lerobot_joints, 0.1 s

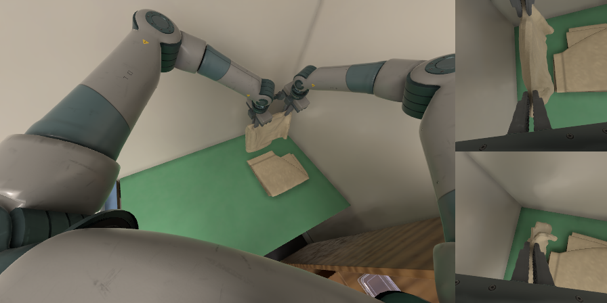R joints 96 14 -124 65 -88 48 103, 837 -126 311, 37 3 -93, -69 -67 -29, 8. L joints 99 10 -122 89 -105 57 39, 713 19 308, 36 3 -93, -69 -67 -29, 8. Torso joints 935. Base. Head 14 54. Camera 132 12 869, 56 15 -82, 25 -97 -1
{"right_j1.pos": 96.1, "right_j2.pos": 14.4, "right_j3.pos": -124.2, "right_j4.pos": 65.3, "right_j5.pos": -88.4, "right_j6.pos": 48.2, "right_j7.pos": 102.9, "right_grip.pos": 6, "left_j1.pos": 98.7, "left_j2.pos": 10.2, "left_j3.pos": -122.4, "left_j4.pos": 88.7, "left_j5.pos": -104.7, "left_j6.pos": 57.3, "left_j7.pos": 38.8, "left_grip.pos": 6, "t1.pos": 934.9, "forward.pos": 0.0, "left.pos": 0.0, "turn_left.pos": 0.0, "pan.pos": 14.3, "tilt.pos": 54.5}

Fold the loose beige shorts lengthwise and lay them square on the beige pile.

{"right_j1.pos": 96.5, "right_j2.pos": 14.2, "right_j3.pos": -124.5, "right_j4.pos": 66.1, "right_j5.pos": -89.1, "right_j6.pos": 48.2, "right_j7.pos": 104.0, "right_grip.pos": 4, "left_j1.pos": 99.0, "left_j2.pos": 10.8, "left_j3.pos": -122.5, "left_j4.pos": 89.7, "left_j5.pos": -105.2, "left_j6.pos": 57.2, "left_j7.pos": 39.5, "left_grip.pos": 7, "t1.pos": 934.9, "forward.pos": 10.8, "left.pos": -14.4, "turn_left.pos": 0.1, "pan.pos": 14.4, "tilt.pos": 54.5}
